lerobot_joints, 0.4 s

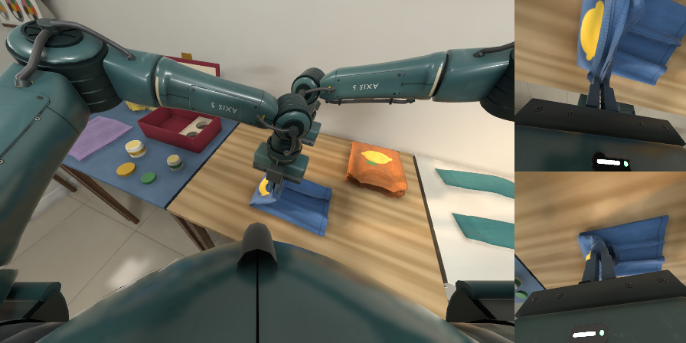R joints 106 26 -114 90 -75 70 83, 500 -102 921, 3 5 -100, -41 -91 -6, 6. L joints 104 4 -105 99 -79 78 -112, 373 -45 922, 2 6 -100, -39 -92 -6, 4. Torso joints 363. Base. Head 0 49. Camera 108 -1 1288, 66 0 -75, 0 -100 0
{"right_j1.pos": 105.7, "right_j2.pos": 26.3, "right_j3.pos": -113.9, "right_j4.pos": 90.3, "right_j5.pos": -75.4, "right_j6.pos": 70.3, "right_j7.pos": 83.3, "right_grip.pos": 6, "left_j1.pos": 103.8, "left_j2.pos": 4.3, "left_j3.pos": -105.3, "left_j4.pos": 98.7, "left_j5.pos": -79.2, "left_j6.pos": 77.6, "left_j7.pos": -112.2, "left_grip.pos": 4, "t1.pos": 363.3, "forward.pos": 0.0, "left.pos": 0.0, "turn_left.pos": 0.0, "pan.pos": 0.1, "tilt.pos": 48.8}

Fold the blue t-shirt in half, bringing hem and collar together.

{"right_j1.pos": 105.8, "right_j2.pos": 26.2, "right_j3.pos": -113.9, "right_j4.pos": 90.2, "right_j5.pos": -75.5, "right_j6.pos": 70.4, "right_j7.pos": 83.4, "right_grip.pos": 6, "left_j1.pos": 103.8, "left_j2.pos": 4.5, "left_j3.pos": -105.4, "left_j4.pos": 98.8, "left_j5.pos": -79.2, "left_j6.pos": 77.5, "left_j7.pos": -112.2, "left_grip.pos": 0, "t1.pos": 363.3, "forward.pos": -19.4, "left.pos": -41.7, "turn_left.pos": 0.0, "pan.pos": 0.1, "tilt.pos": 48.8}
